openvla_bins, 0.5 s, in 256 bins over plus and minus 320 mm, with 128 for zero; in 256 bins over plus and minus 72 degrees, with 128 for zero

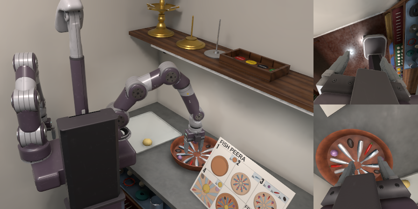R 192 239 1707, -3 88 48, -95 12 -27, 70. L -579 187 1659, -3 88 48, 98 -7 19, 94. Base. Camera 1118, 3 -88 -48

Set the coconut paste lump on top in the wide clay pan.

85 112 153 128 126 127 189 128 128 128 128 128 128 255 128 128 128
